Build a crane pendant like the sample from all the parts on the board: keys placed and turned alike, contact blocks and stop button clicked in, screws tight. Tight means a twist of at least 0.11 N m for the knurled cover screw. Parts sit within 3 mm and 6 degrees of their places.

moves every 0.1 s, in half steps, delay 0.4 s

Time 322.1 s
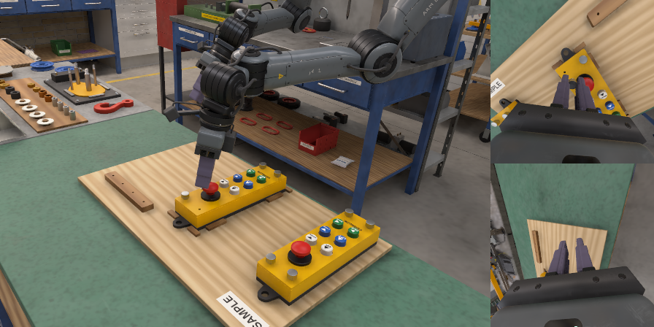C527 R468600543454585474548549573018e544550632 L482610443485599497501503600016e571548482

L499530495501478494500
L502530501
L500516500
L498504499500500500500
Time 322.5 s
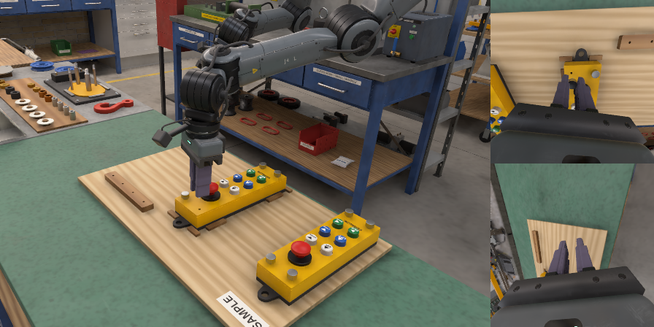C527 R468600543454585474548549573018e544550632 L481613438498600500447499585016e556535476

hold
L500500500
hold
hold
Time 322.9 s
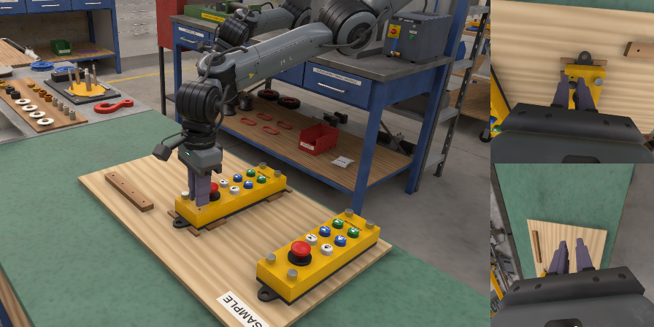C527 R468600543454585474548549573018e544550632 L481618438500600500443500582016e553531474

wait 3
L502502501
L502504501497500501500
L499506502
L499508502500500500500
L500506500
L501506498
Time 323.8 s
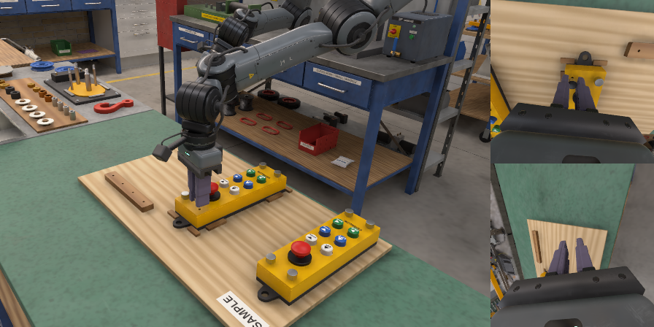C527 R468600543454585474548549573018e544550632 L481618438500600500443500582016e553531474

L500508500
hold
hold
hold
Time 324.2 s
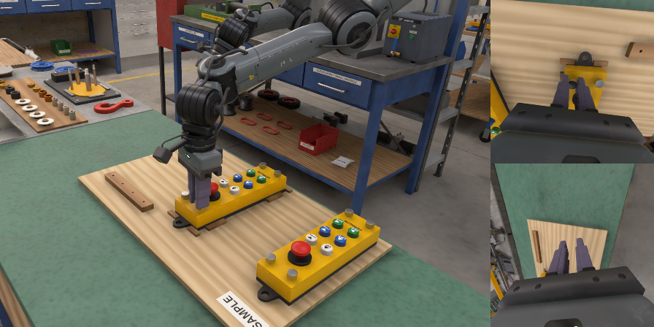C527 R468600543454585474548549573018e544550632 L481619438500600500443500582016e553531474

hold
L500504500
L500510500500508500500
L501506498500550500500
L499504497500594500500e528530496
L499504497500612500500
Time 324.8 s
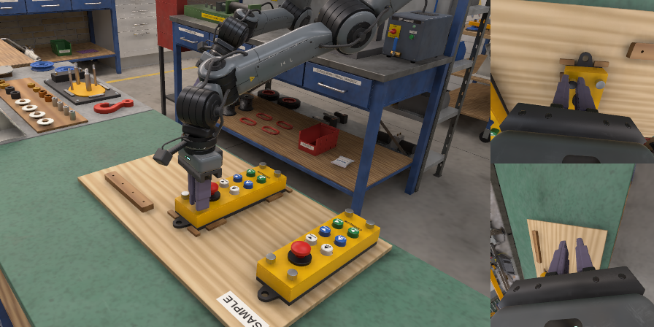C527 R468600543454585474548549573018e544550632 L481620438500600499443500582016e552531474

L499504497500616500500
L499504497499618502500
L499504497499618502500
L499504497500618500500
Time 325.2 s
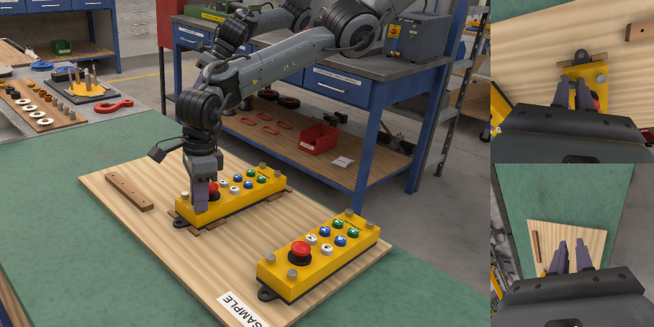C527 R468600543454585474548549573018e544550632 L481621438500600500477500597016e555533473

L498504499500618500500
L498504499499618502500
L498504499499616502500e506492466
L498504499500616500500
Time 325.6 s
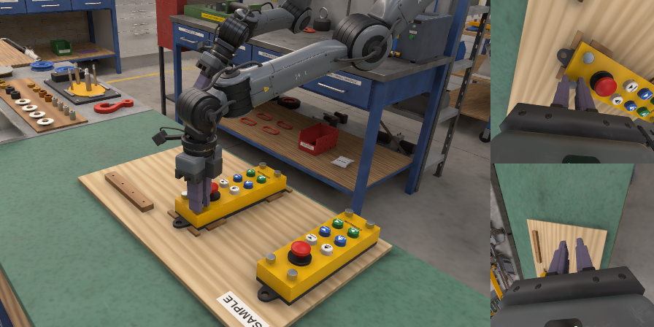C527 R468600543454585474548549573018e544550632 L481621438500600500569500572016e562539469

L498504499498618499500
L498504499499618502500
L498504499499618502500
L500504500499618502500
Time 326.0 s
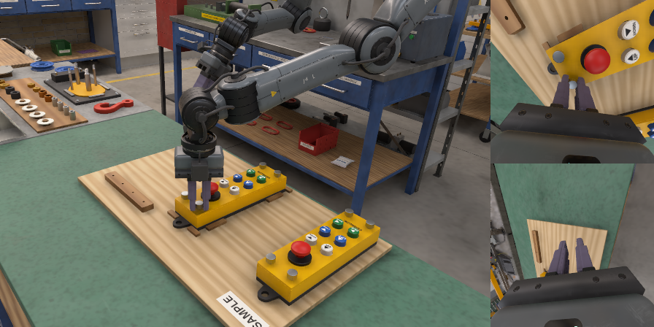C527 R468600543454585474548549573018e544550632 L481621438500600500600500502016e563538464

L500504500500616500500
L500504500498616499500
L500504500500618500500
L500504500500618500500
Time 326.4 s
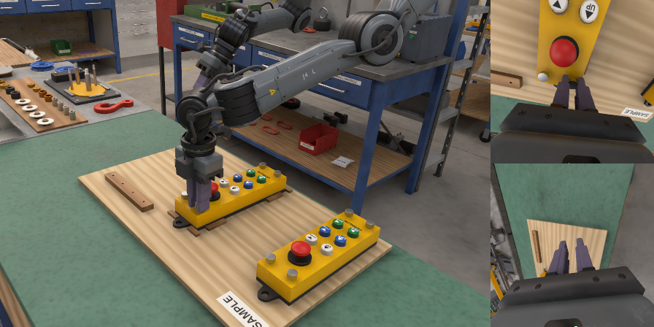C527 R468600543454585474548549573018e544550632 L481621438500600500564500423016e560533457

L500504500499616502500
L500504500499618502500e488486500
L501504498498618499500e492490502
L501502498498616499500e499500502
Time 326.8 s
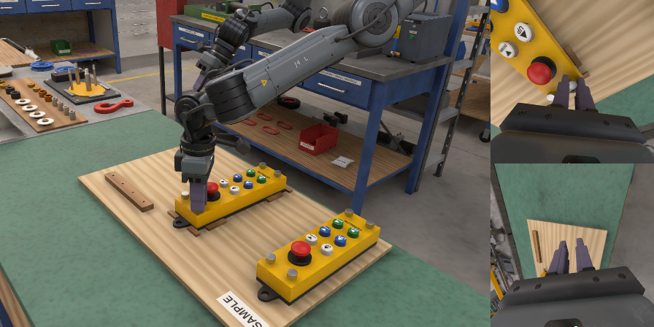C527 R468600543454585474548549573018e544550632 L481621438500600500479500402016e555525454

L501502498499616502500e500500500
L501502498500618500500e500500500
L501502498500618500500e502502501
L500502500500616500500e503502499
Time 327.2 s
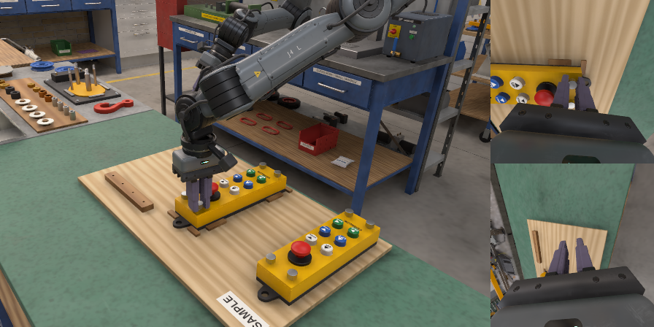C527 R468600543454585474548549573018e544550632 L481621438500600500411500455016e551521454

L501502498500616500500e500502500
L501502498500616500500e500500500
L501502498499608502500e496498502
L500502500500568500500e499498502
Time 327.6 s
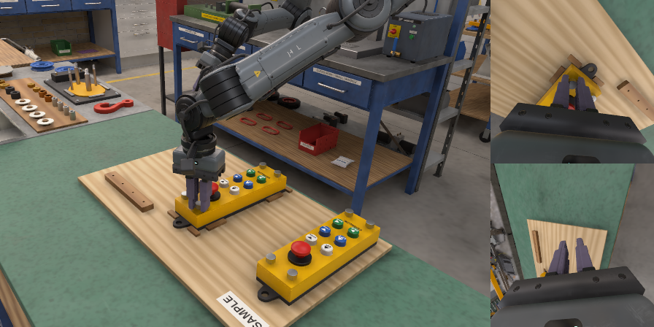C527 R468600543454585474548549573018e544550632 L481621438500600500409500542016e552521454

hold
hold
hold
L500502500500500500510
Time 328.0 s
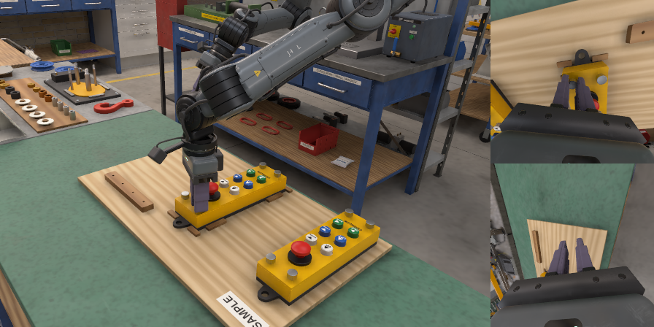C527 R468600543454585474548549573018e544550632 L481621438500600500473500596016e551521454

L500502500500500500508
hold
hold
hold
hold
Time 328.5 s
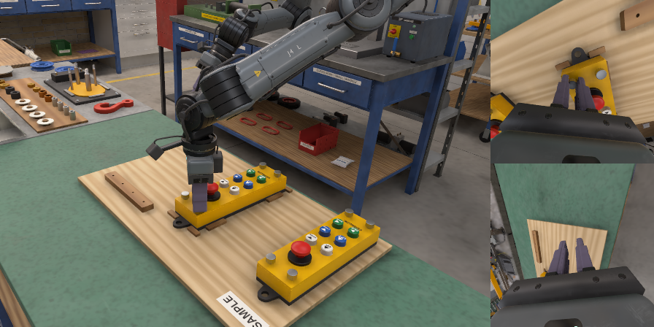C527 R468600543454585474548549573018e544550632 L481621438500600500484500599016e552521454

L498500499499472502500
L500500500499424502500
L502502501500394500500
L500500500500386500500
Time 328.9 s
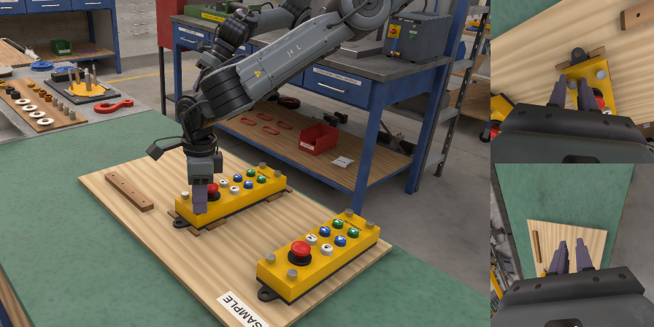C527 R468600543454585474548549573018e544550632 L481622438500600500484500599024e551521454

L497500501502384501500
L500500500502384501500
L502500501500384500500
L500500500500384500500
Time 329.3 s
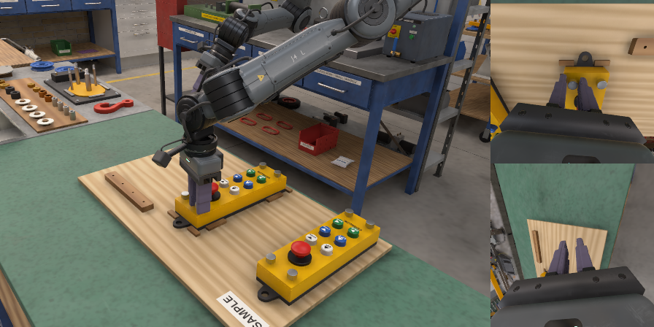C527 R468600543454585474548549573018e544550632 L481622438500600499431500572024e555526454

L499500502500384500500
L500500500500386500500
L500500500500386500500
L500500500500384500500
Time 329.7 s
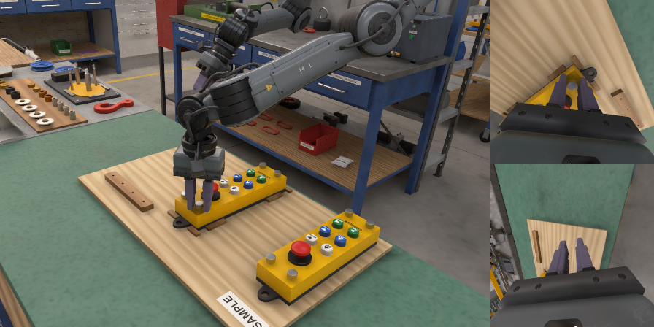C527 R468600543454585474548549573018e544550632 L481622438500600500400500502024e559531455

L500500500500384500500
L500500500498386499500
L500500500498386499500
L499500502500386500500
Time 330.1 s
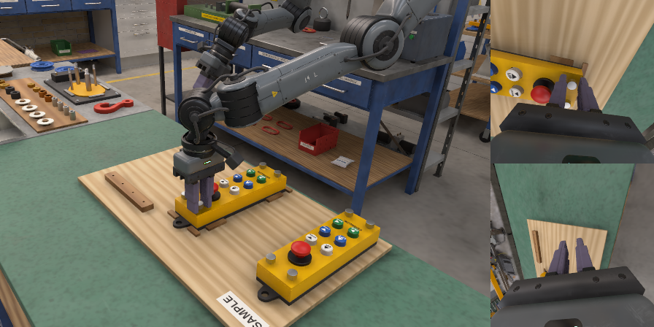C527 R468600543454585474548549573018e544550632 L481621438500600500446500416024e563538463

L500500500500386500500
L498500499498384499500
L498500499498384499500
L500498500500386500500
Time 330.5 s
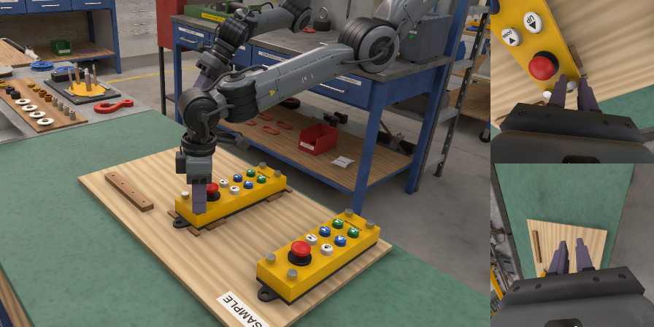C527 R468600543454585474548549573018e544550632 L481621438500600500521500402024e563539467

L500498500500386500500
L500500500498386499500
L498500499498386499500
L500500500500384500500
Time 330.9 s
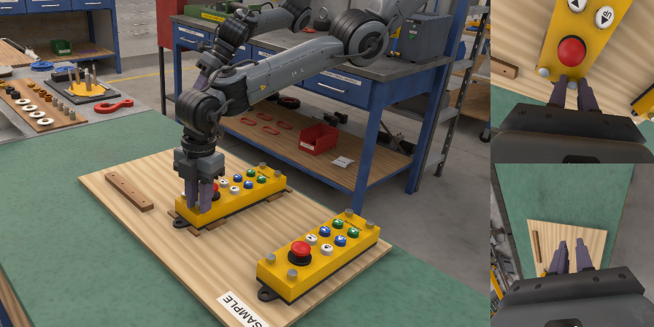C527 R468600543454585474548549573018e544550632 L481621438500600500594500466024e556534472

L501498498500384500500
L500498500500386500500
L500500500500386500500
L500500500500384500500
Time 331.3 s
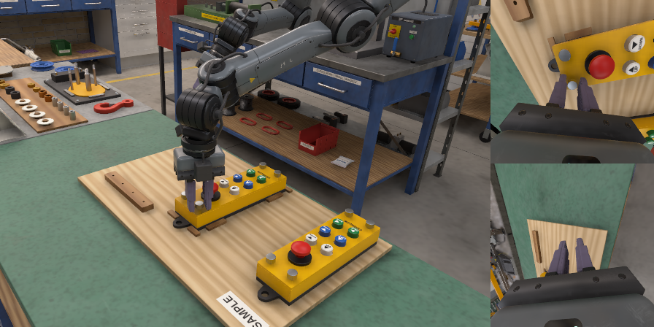C527 R468600543454585474548549573018e544550632 L481621438500600500591500542024e551529473

L500498500500384500500e493488491
L500498500500384500500e498496496
L500500500500412500476
L500500500500458500500
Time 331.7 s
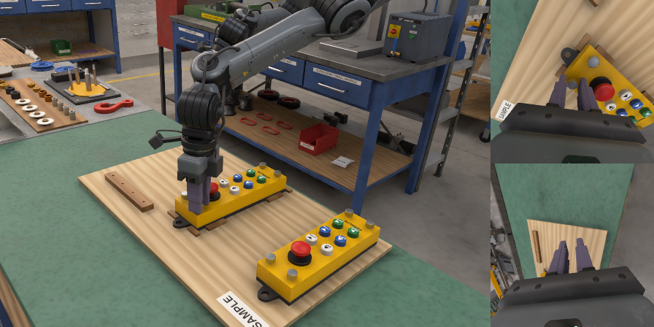C527 R468600543454585474548549573018e544550632 L481621438500600500513500599024e546521470

hold
hold
hold
hold
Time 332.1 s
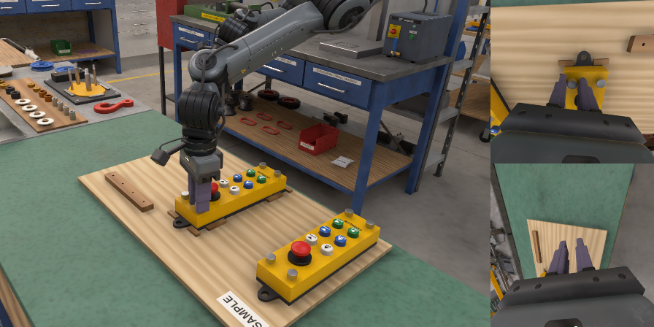C527 R468600543454585474548549573018e544550632 L481621438500600500446500584024e545520469

hold
hold
L500500500500528500500
L500500500500574500500e507514509
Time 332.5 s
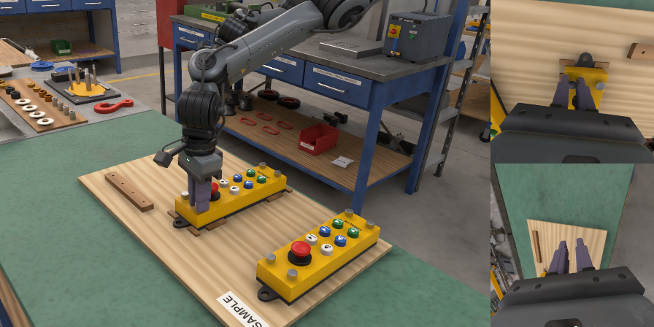C527 R468600543454585474548549573018e544550632 L481621438500600500442500582017e545520469

L500500500500606500500
L500500500498616499500
L498500499498616499500
L498500499500616500500e520530509
L501500498500616500500
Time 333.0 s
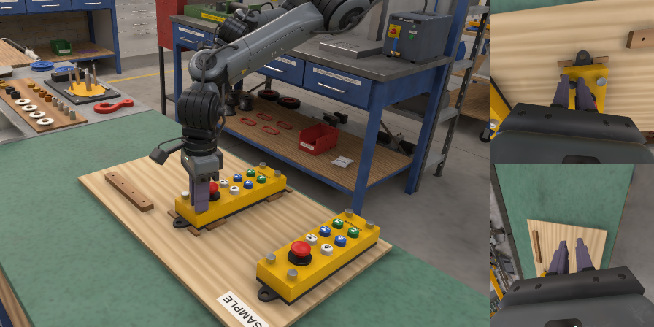C527 R468600543454585474548549573018e544550632 L481621438500600500466500594016e546521470

L501500498500616500500
L498500499500614500500
L498500499500616500500
L498500499500616500500
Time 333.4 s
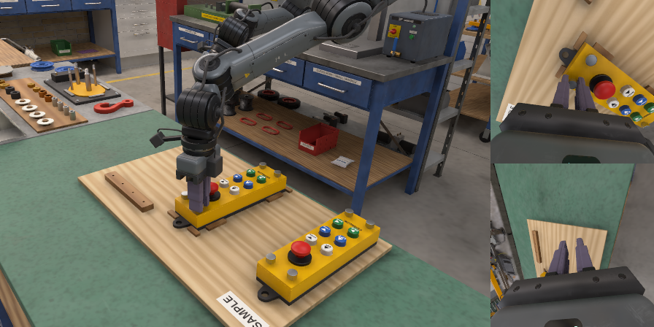C527 R468600543454585474548549573018e544550632 L481621438500600500552500585016e549526472

L500500500500616500500
L501500498500616500500
L501500498500614500500
L498500499500614500500
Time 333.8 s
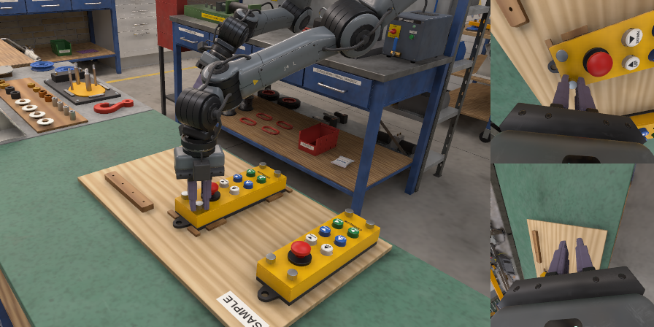C527 R468600543454585474548549573018e544550632 L481621438500600500599500512016e555533473

L498500499500616500500
L499500497500616500500
L501500498500614500500
L501500498500614500500
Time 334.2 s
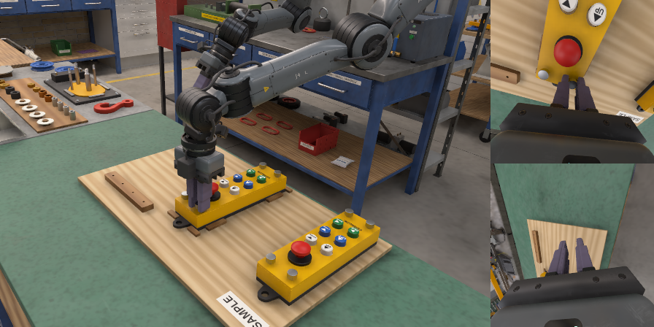C527 R468600543454585474548549573018e544550632 L481621438500600500571500430016e561538470

L498500499500614500500
L498500499500616500500
L498500499500616500500
L498500499500614500500
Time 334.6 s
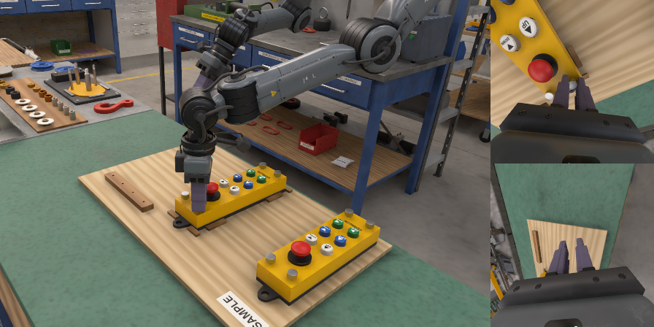C527 R468600543454585474548549573018e544550632 L481621438500600500490500401016e563538464

L500500500500614500500
L500500500500616500500
L500500500500616500500
L500500500500614500500
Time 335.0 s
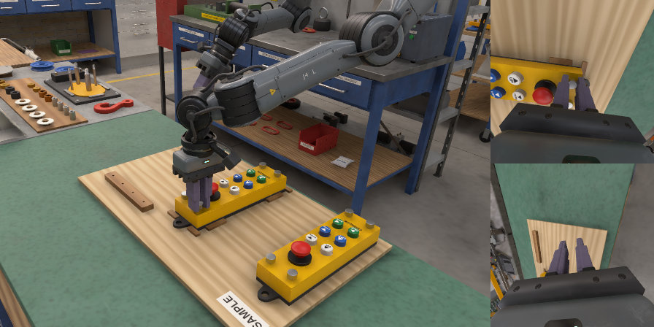C527 R468600543454585474548549573018e544550632 L481621438500600500416500446016e560533457

L500502500500614500500
L500500500500616500500e482480503
L500500500500616500500e494494503
L500500500500588500500
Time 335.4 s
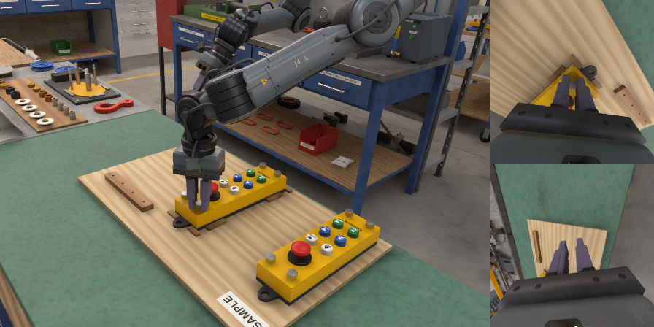C527 R468600543454585474548549573018e544550632 L481621438500600500405500532016e555525454

L500500500500542500500
hold
hold
L500500500500498500510
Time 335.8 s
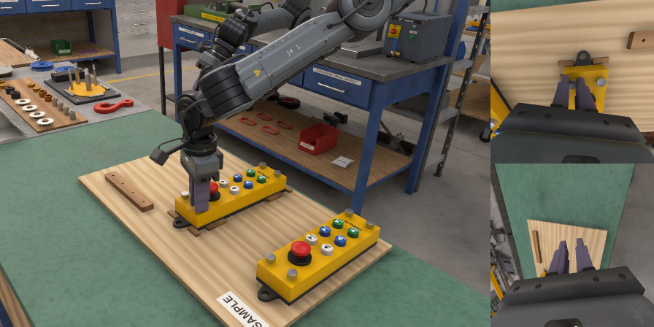C527 R468600543454585474548549573018e544550632 L481621438500600500466500594016e552521454

L500500500500498500508
hold
hold
L500500500500492500500
